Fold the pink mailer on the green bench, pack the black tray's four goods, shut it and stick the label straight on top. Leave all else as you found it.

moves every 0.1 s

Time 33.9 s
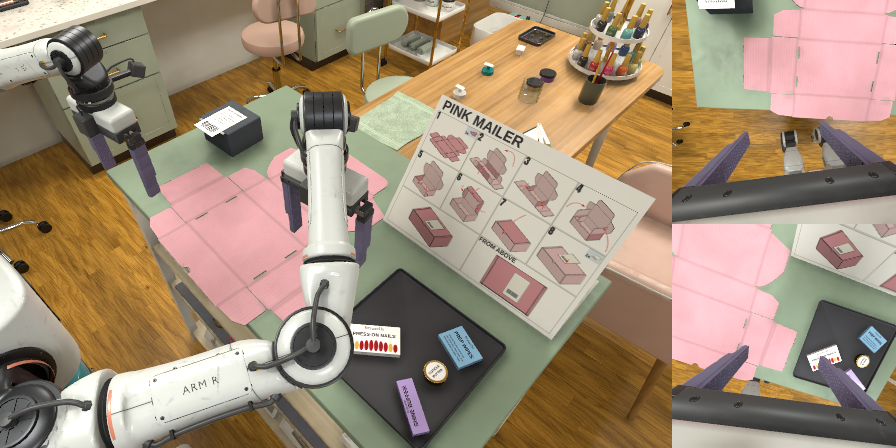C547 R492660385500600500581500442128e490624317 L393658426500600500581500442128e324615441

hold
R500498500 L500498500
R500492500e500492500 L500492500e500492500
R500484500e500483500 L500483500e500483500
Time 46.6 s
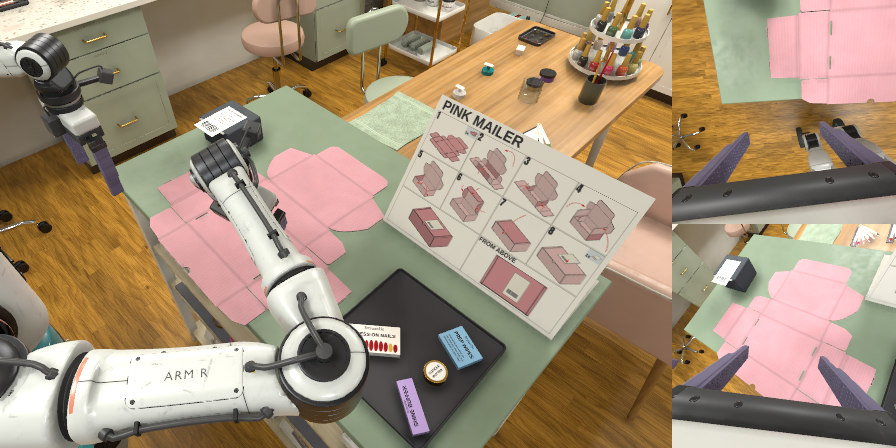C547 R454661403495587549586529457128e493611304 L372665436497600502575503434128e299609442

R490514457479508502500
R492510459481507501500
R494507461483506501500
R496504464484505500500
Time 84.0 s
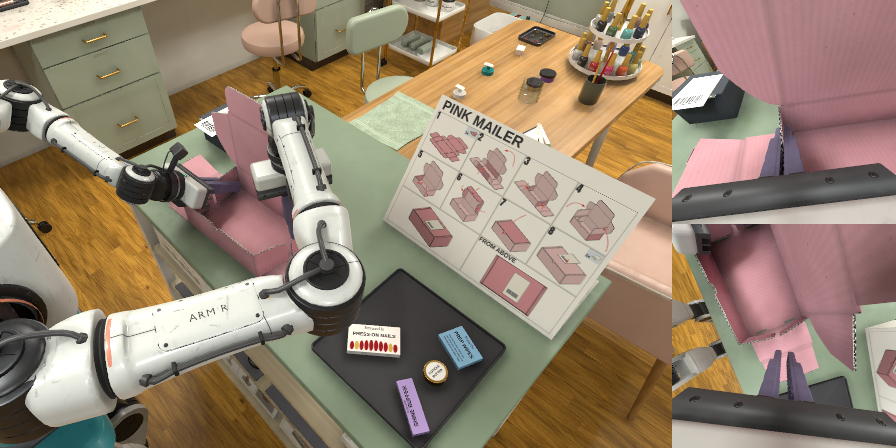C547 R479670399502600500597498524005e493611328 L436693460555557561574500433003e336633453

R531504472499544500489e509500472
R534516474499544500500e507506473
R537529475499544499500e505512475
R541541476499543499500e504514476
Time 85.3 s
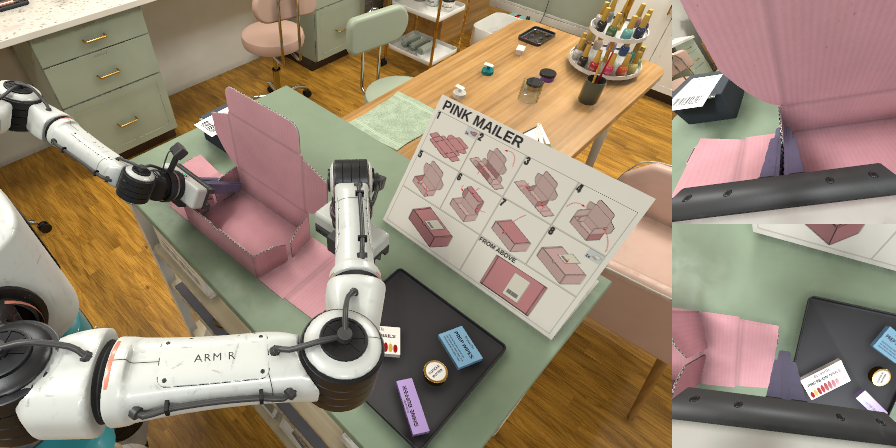C547 R503689383502600497574496433000e497618310 L436693459556557561574500433003e336633453

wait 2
R501501501
hold
R491501508502500502500
R473501520505500506500
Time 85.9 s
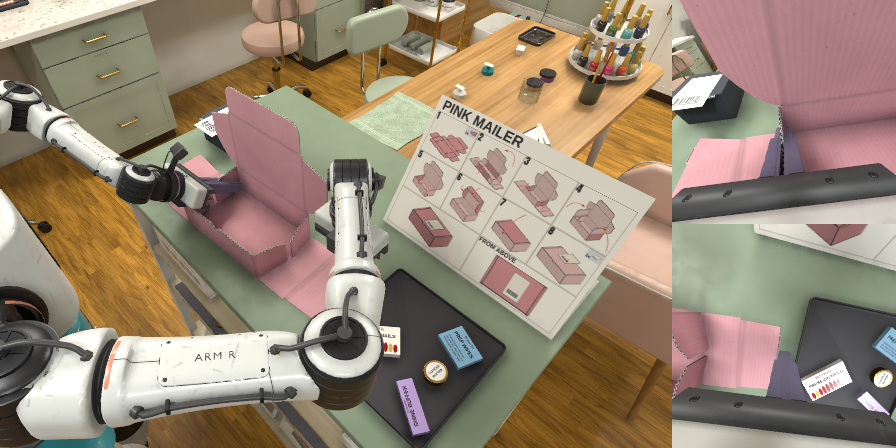C547 R502689384501600499574498433000e497618311 L436693459556557561574500433003e336633453

R461501528507500508500
R458501530507500508500
R458501530507500508500e497504511
R459501529507500508500e496506513
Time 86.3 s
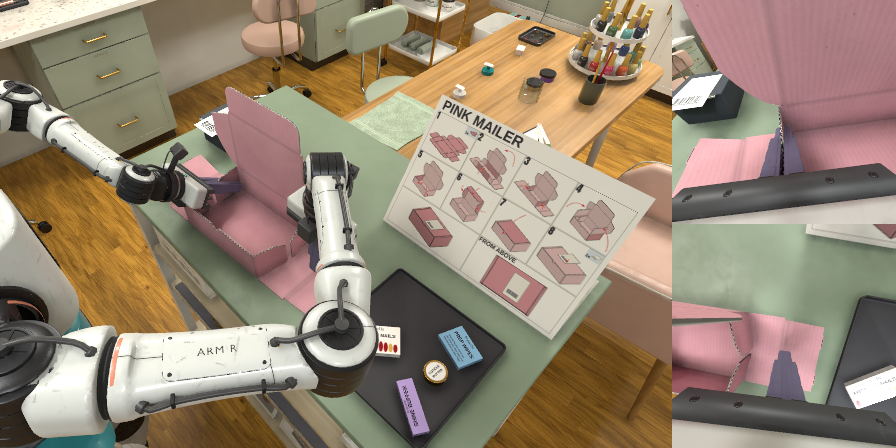C547 R484689396490599509573514433000e496621316 L436693459556557561574500433003e336633453

R467500525506500506500e496507512
R478501518e497503511
R486501514e497500512
R488500513e496501514
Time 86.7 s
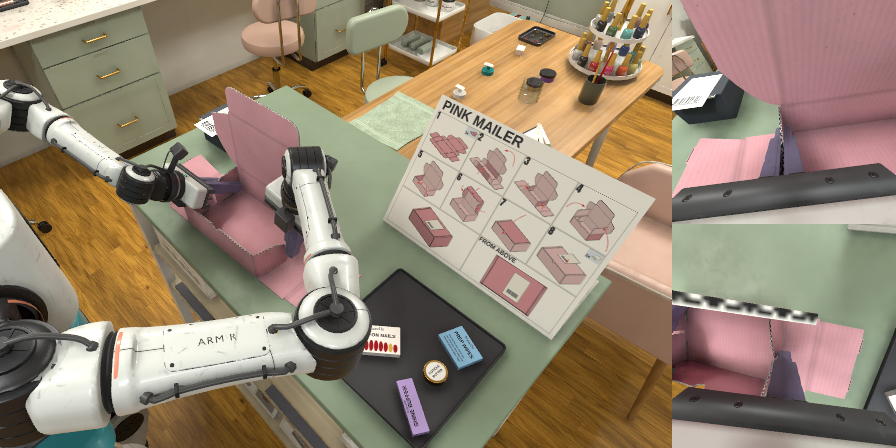C547 R472689405484598514572521434000e494623321 L436693459556557561574500433003e336633453

R499500504499500499500
R518501488497500497500
R533502477495500495500
R538503473494500495500
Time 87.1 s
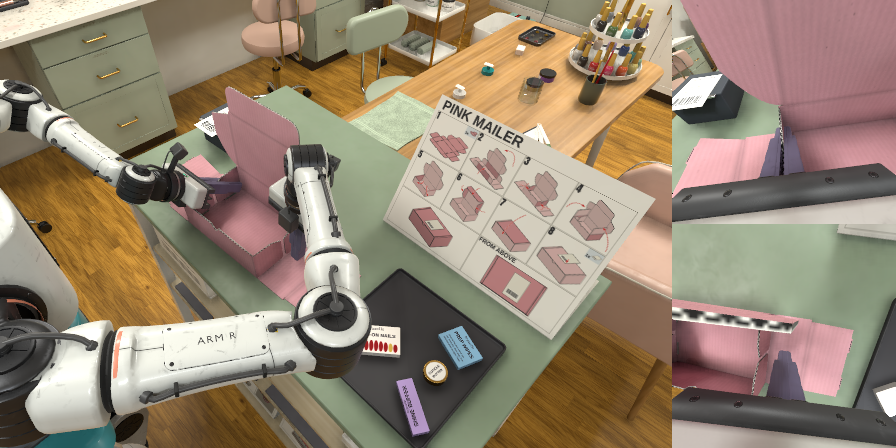C547 R478689401489599510573515434000e495622320 L436693459556557561574500433003e336633453

R540504473494500494500
R541504472494500494500
R541504472494500494500e504492485
R541505473494500494500
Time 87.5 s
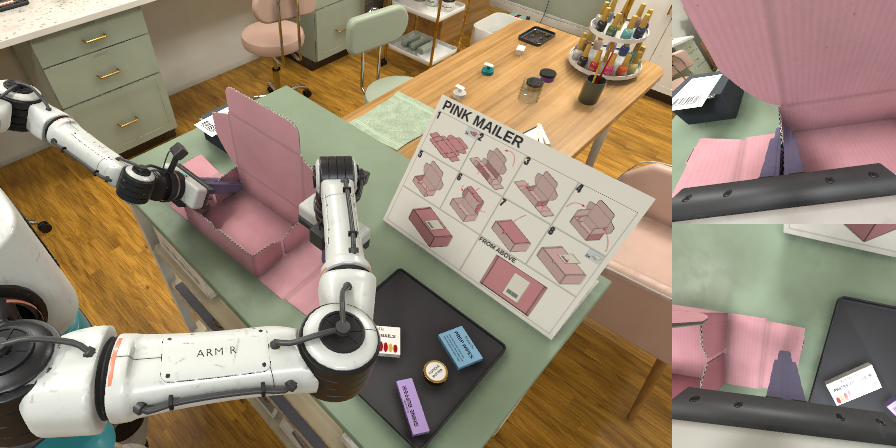C547 R493690390496600503574505433000e497620313 L436693459556557561574500433003e336633453

R532504479495500495500
R515502490
hold
hold
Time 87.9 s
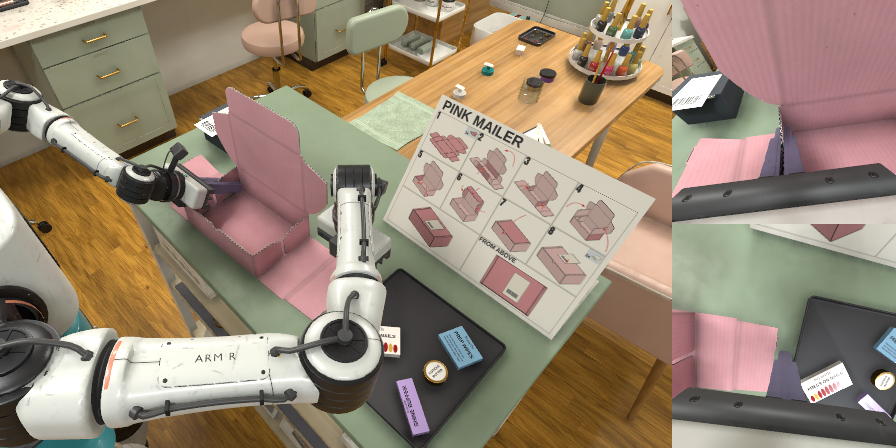C547 R504691383502600497574497433000e497619310 L437693459556557561574500432003e336633453

R500510501
R500519500500500499500
R499519499
R499514500
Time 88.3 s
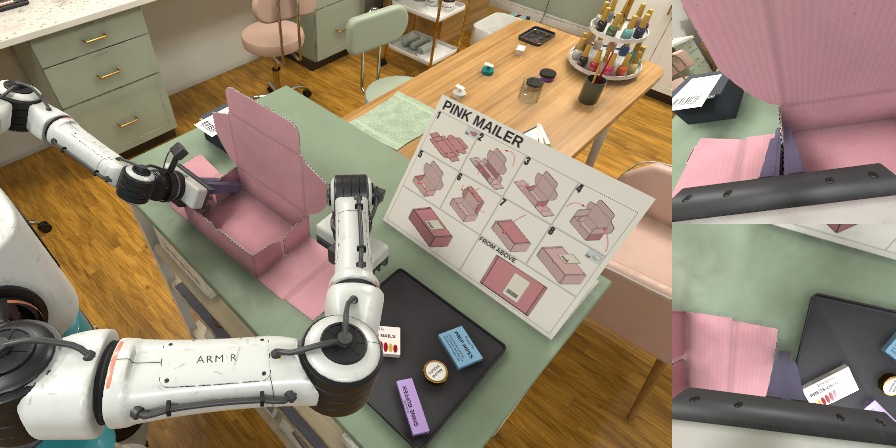C547 R503697383503600497574496433000e497621310 L437693459556557561574500432003e336633453

R501508501
R501506501
R498505503
R495505506
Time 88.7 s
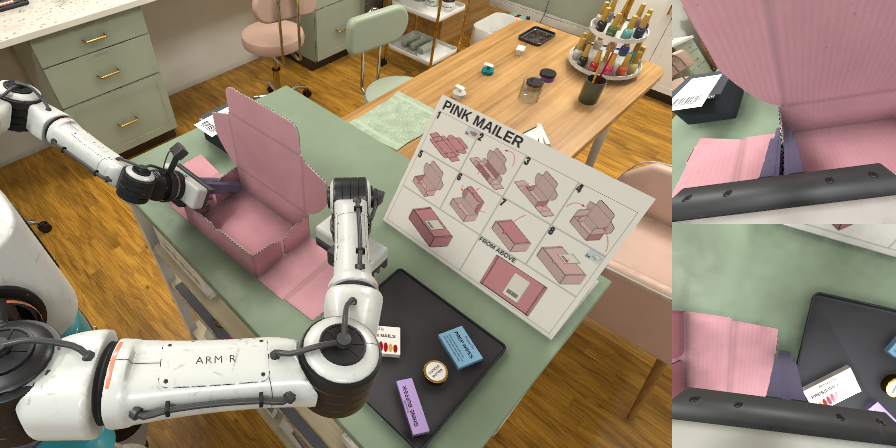C547 R503697383503600497574496433000e497622310 L437693459556557561574500432003e336633453

R492505509
R490504511
hold
R492503508502500502500
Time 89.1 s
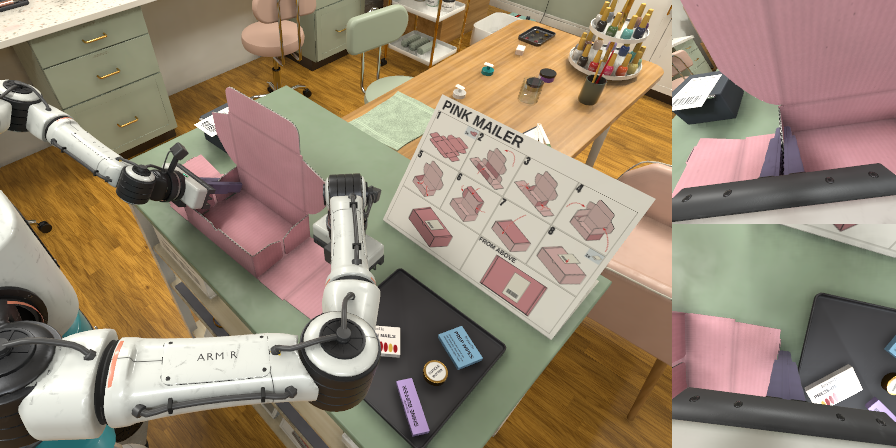C547 R503697383504600496573494432000e497622312 L437693459556557561574500432003e336633453

R492497508503499504500
R492489508505499506500
R491483509511499511500
R489482511516499517500
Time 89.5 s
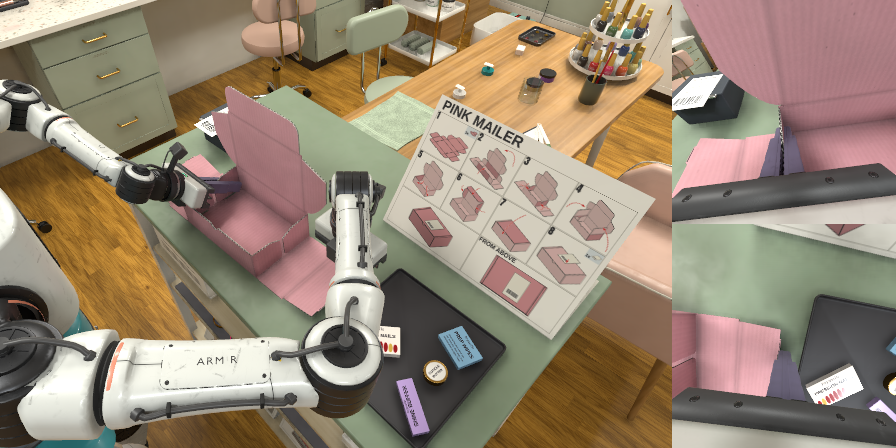C547 R502693384497600503573504432000e497621308 L436693460556557561574500433003e335633453

R486486513519499518500e501501471
R483487516521500515510
R479484521519501510500
R476485523515502505500
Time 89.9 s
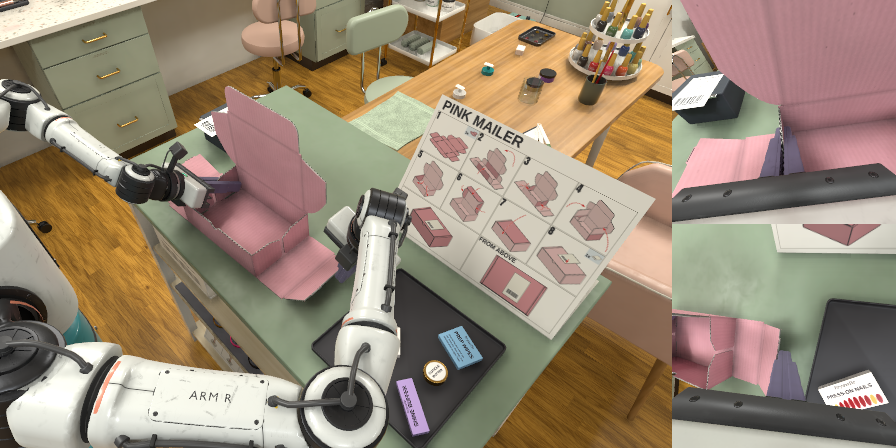C547 R497686389478593530568536437000e497622296 L436693460556557561574500433003e335633453

R485491515509501502500
hold
R499500502501500501500
hold
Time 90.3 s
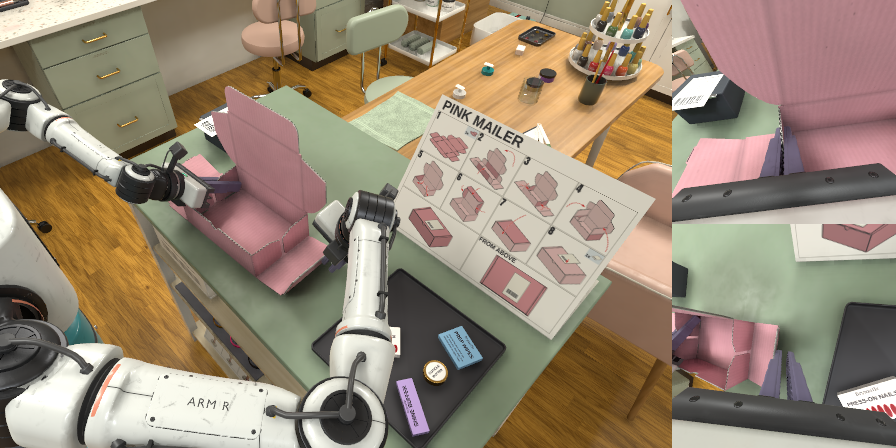C547 R493683393478590538567542439009e497622293 L436693460556557561574500433003e335633453

hold
hold
R495488510502502497540
R488475520504504493540
R483473527505504493540
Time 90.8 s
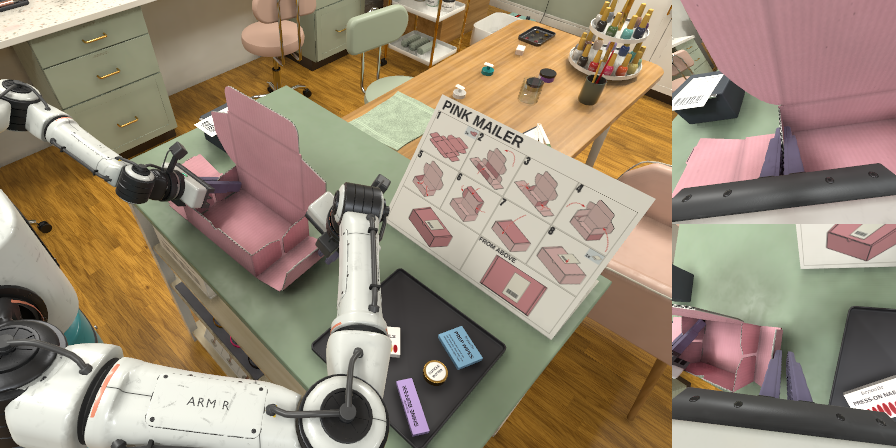C547 R490678396483590541567541438009e497620294 L436693460556557561574500433003e335633453

R481479529505503495540
R479487530507503498540
R479494530509504501530
R480502528511504503500
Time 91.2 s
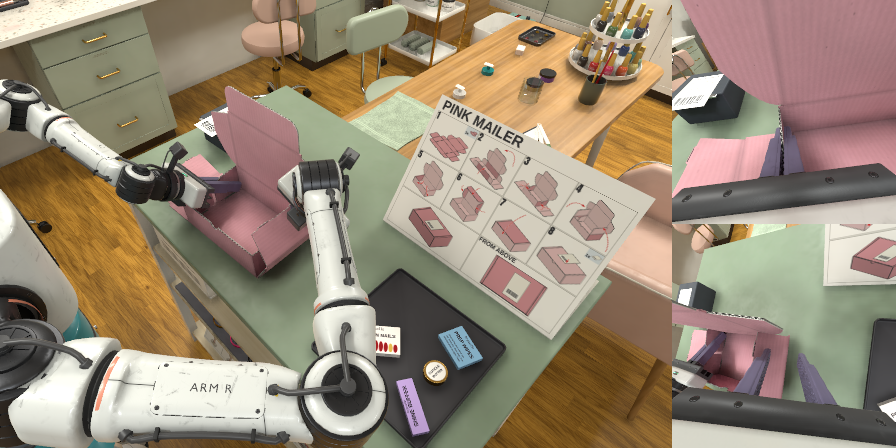C547 R481671408489586550566544439049e498621300 L436693460555557561574500433003e335633453

R482509526512503504500
R486516523511504502500e498511501
R490520519507504498506e498510506
R495519513502504492500
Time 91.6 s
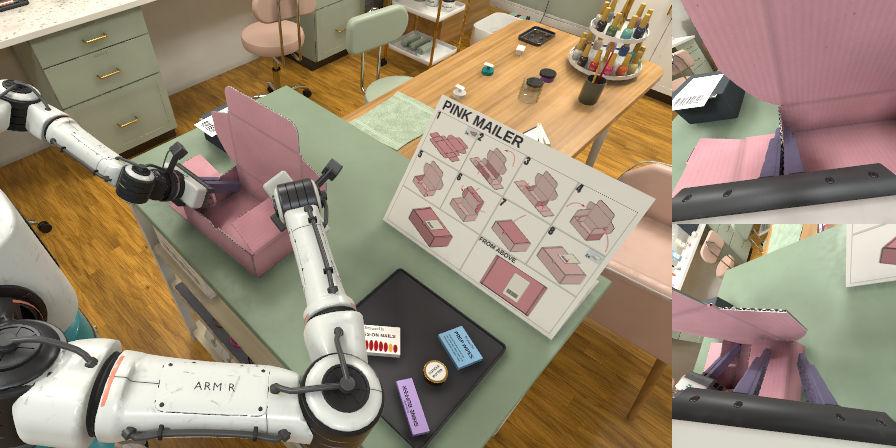C547 R474676417490577563562554443059e497626302 L436693460555557561574500433003e335633453

R497515509498504488491
R501513506496504486500
R504511504496503486495
R504510502496503486500
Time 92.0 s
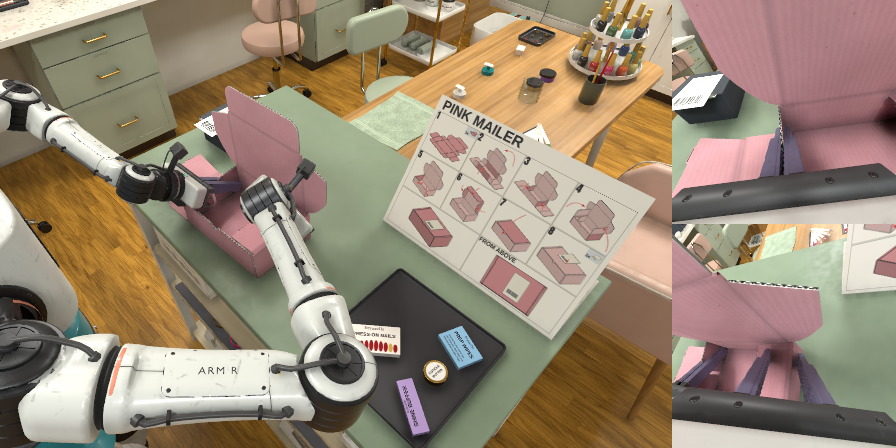C547 R473680420508579561568541439046e496628309 L436693460555557561574500433003e335633453

R503510503496503486493
R503510501497503486500
R502511502498502486490
R503512501498501487500
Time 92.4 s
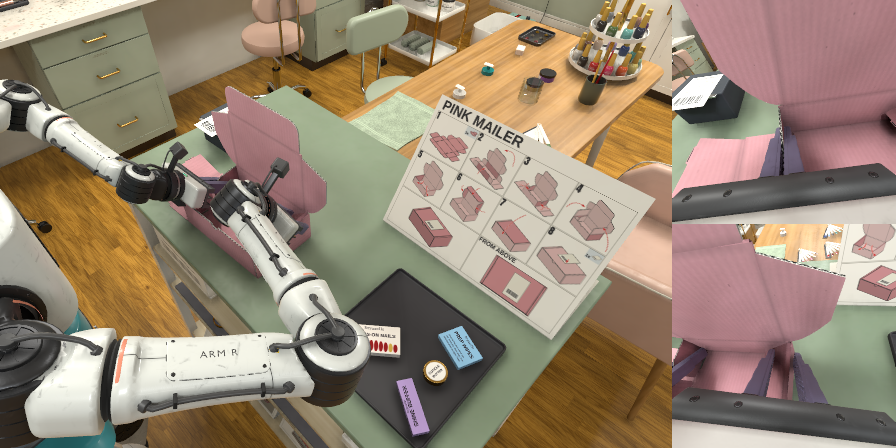C547 R475683420529577557572523434032e494629317 L436693460555557561574500433003e335633453

R501512502498501487493
R502511501499501487495
R502512501501501488494
R503512500503500489500e496508505
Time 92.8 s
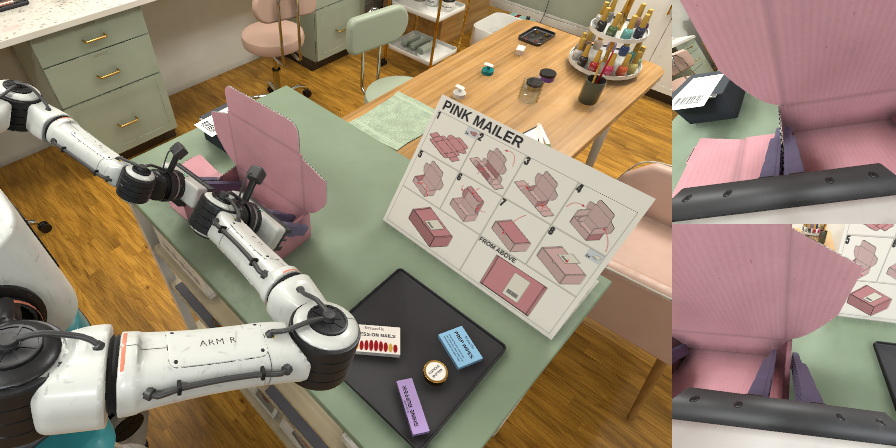C547 R475685420545569557573508433028e491633323 L436693460555557561574500433003e336633453

R505511499504500490489
R507509498504501489500
R506508498504501490500
R507509498501501493500
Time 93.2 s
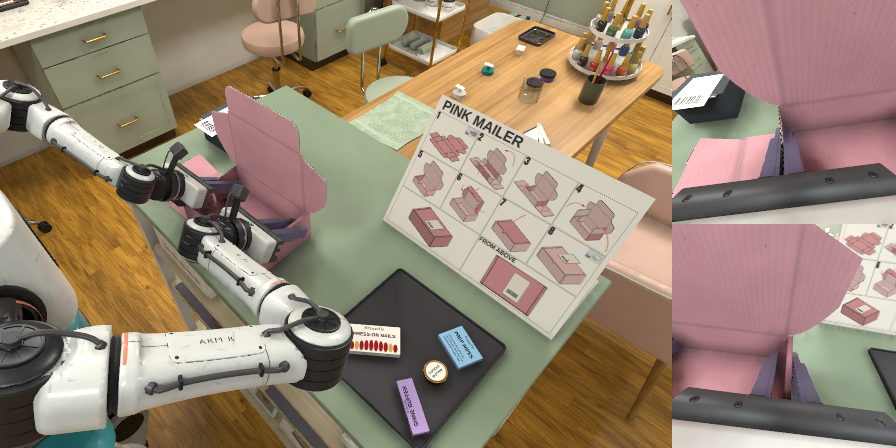C547 R476687420555555563574503433023e490637323 L436693460555557561574500433003e336633453

R507509498499501498493
R507509498497501500504
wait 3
R507509498497502499500
hold
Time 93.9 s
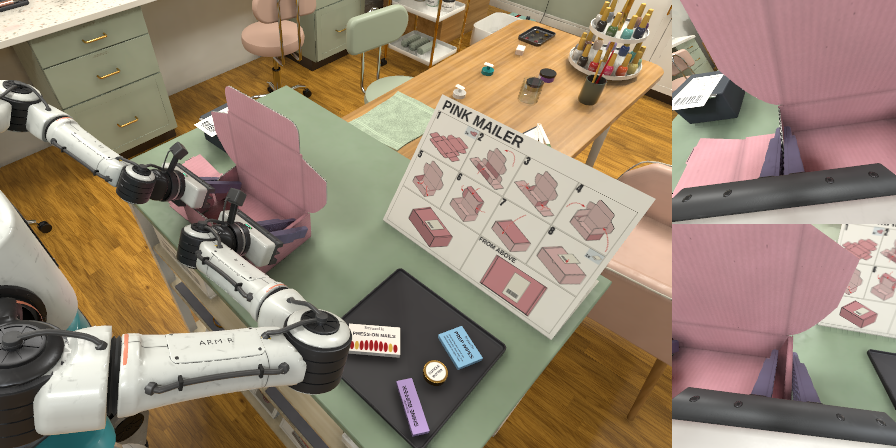C547 R476687420555553564574502433022e489638323 L436693460555557561574500433003e336633453

hold
R507507500497501499500
R507505501
R508503502497500500500
R508501503497500499490
R508500501498501499500
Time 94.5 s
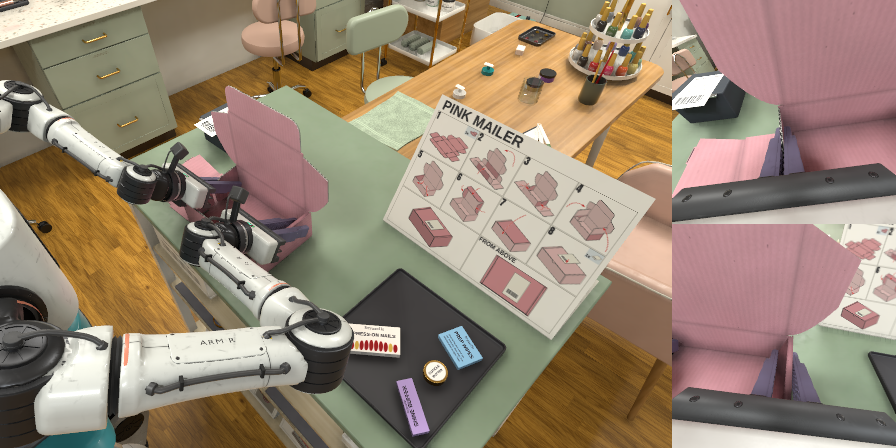C547 R476687420554555564575502434022e490637323 L436693460555557562575500434003e336633453

hold
R507501499
hold
R507502500498502498490
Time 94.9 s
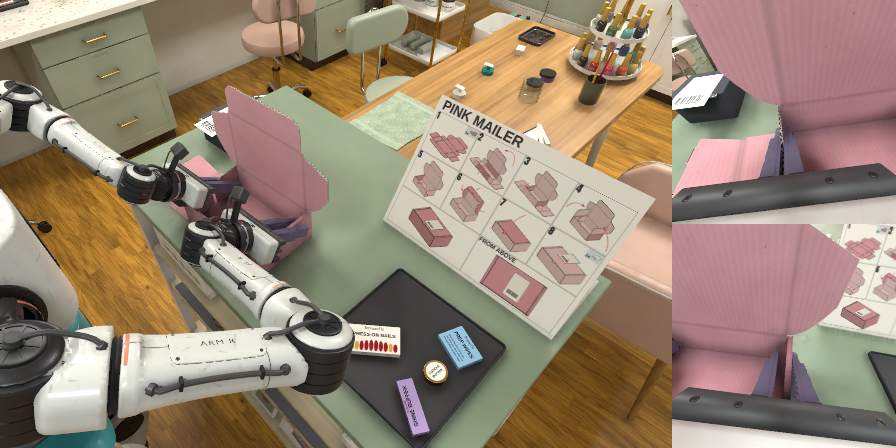C547 R477687420554555564575502434020e490637322 L436693460555557562575500434003e336633453

R507501500498502498490
R507501500498501498490
hold
hold
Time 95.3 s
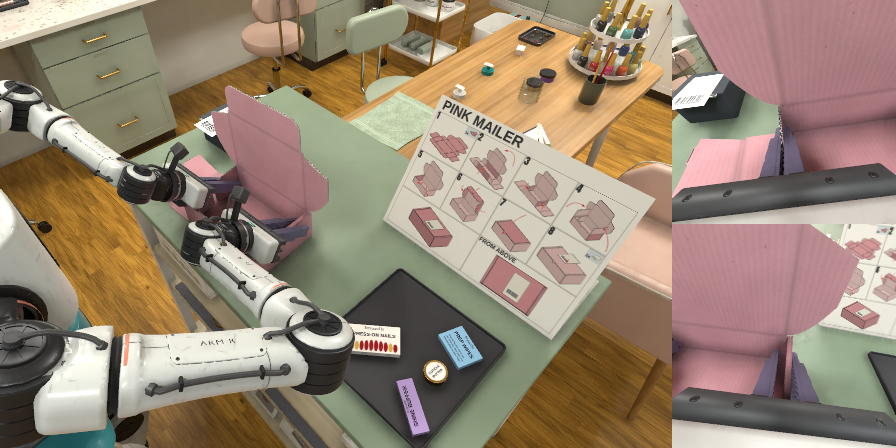C547 R477687420554555564575502434020e490637322 L436693460555557562575500434003e336633453

L501501501500500500500
hold
hold
hold
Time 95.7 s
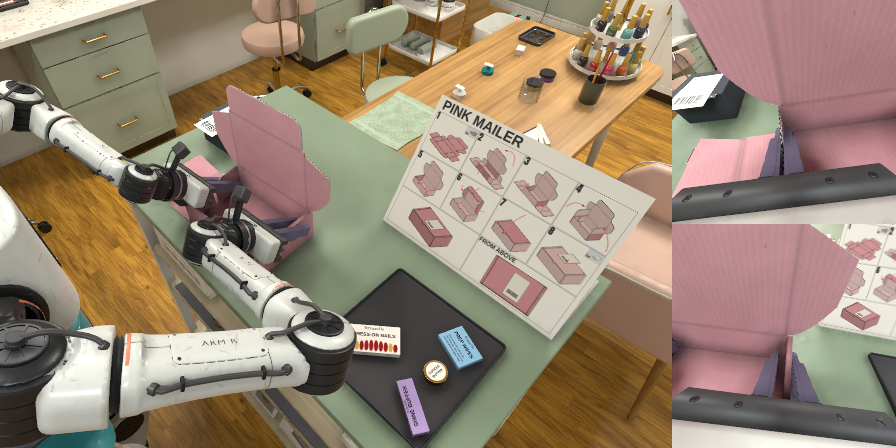C547 R477686420554555564576502435020e490636322 L437693460554557562575500434003e336633453

hold
L500500500500500500500
hold
hold
hold
L500500500
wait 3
R500502501499502498512 L500500500500500500511
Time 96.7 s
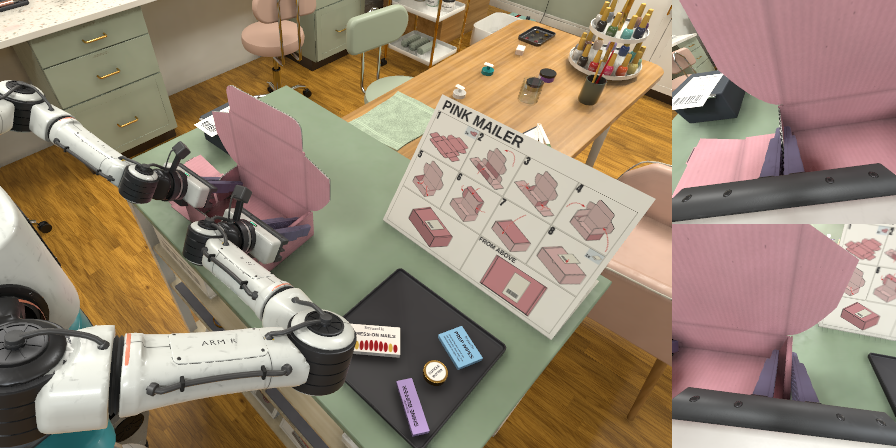C547 R478687420554555564576502435020e490636322 L437693460554557562575500434003e337633453

R498502503498502499500 L500501500
R496505503497502500500 L499504499502501499500
R496508501496501502500 L499508497503502498500
R497510498495501503500 L498509497
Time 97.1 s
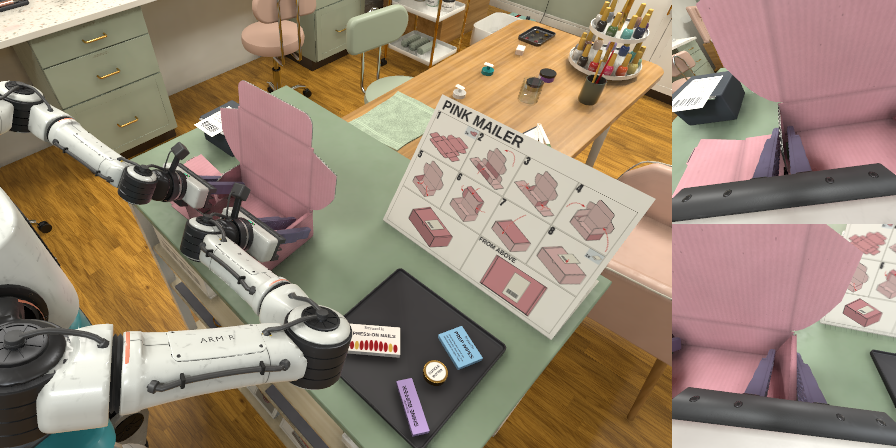C547 R476688421554558561575501434032e489637324 L437693460555556561574500433014e336634453

R497510498495500503500
R497511498495500504500 L498508499
R497509498496500504490 L498507499503500498487
R498506499497500502490
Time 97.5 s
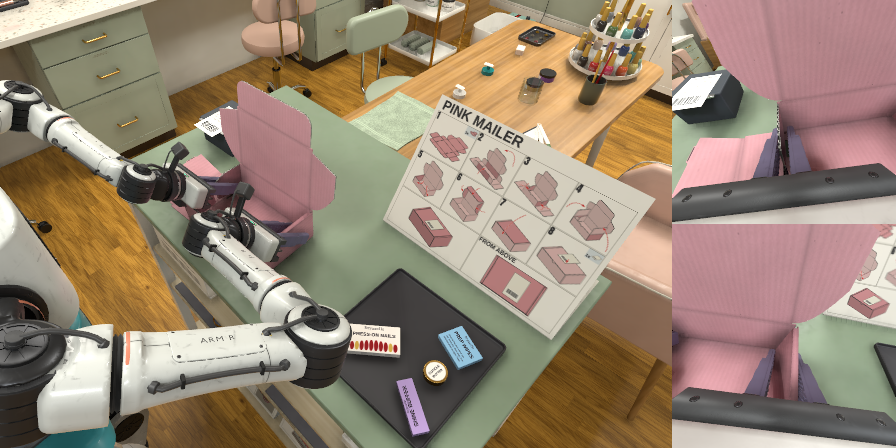C547 R475692420551564558575500434032e489637325 L437693459555557560574500433014e336633453

R500504499499500501490 L498507500
R501501499500500500490
R502501499499500500490
R503501498499500500490
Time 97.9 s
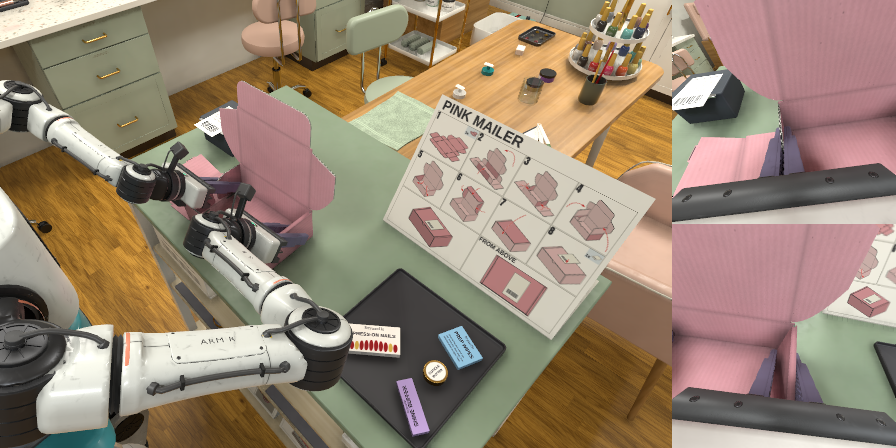C547 R476692419550564558575501434026e489637324 L436693460555557561574500433003e336633453

R504501497499500500490
R503501498499501500490
R502501499499501499490
R502502500499500499490
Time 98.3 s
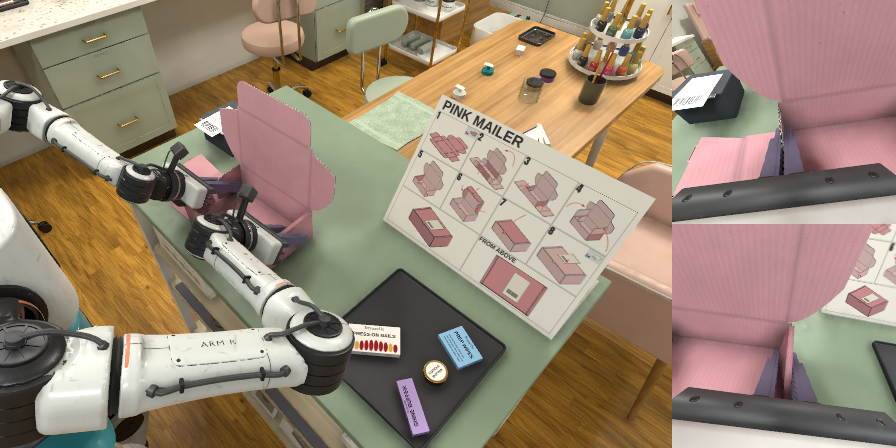C547 R476692418550564558575502434017e490637322 L436693459555557561574500433003e336633453

R502502500498500499491
R501502501498500499492
R500502501499500500493
R499502502499500500495
